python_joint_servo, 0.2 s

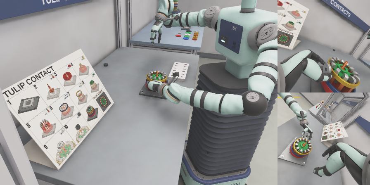R joints 58 61 -28 126 105 -101 61, 437 -151 230, 0 0 -100, 78 63 0, 27, tips 13 12 105, 13 66 105, 5 36 62. L joints 44 47 -52 93 132 -29 14, 485 33 75, -32 -88 -34, -94 34 0, 17, tips 13 -19 104, 13 -59 105, 5 -37 59. Torso joints 263. Base. Camera 749 912 563, -17 -84 -51, -98 20 1
right.servo_j([1.018, 1.067, -0.482, 2.206, 1.836, -1.764, 1.062])
right.gripper.move(0.027)
right.move_thumb(0.013, 0.012, 0.105)
right.move_index(0.013, 0.066, 0.105)
right.move_middle(0.005, 0.036, 0.062)
left.servo_j([0.760, 0.818, -0.912, 1.629, 2.296, -0.499, 0.249])
left.gripper.move(0.017)
left.move_thumb(0.013, -0.019, 0.104)
left.move_index(0.013, -0.059, 0.105)
left.move_middle(0.005, -0.037, 0.059)
torso.move(0.263)
base.move(0.000, 0.000, 0.000)

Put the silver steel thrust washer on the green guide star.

left.servo_j([0.759, 0.827, -0.906, 1.633, 2.303, -0.507, 0.252])
left.gripper.move(0.002)
left.move_thumb(0.014, -0.027, 0.102)
left.move_index(0.014, -0.050, 0.104)
left.move_middle(0.005, -0.037, 0.056)
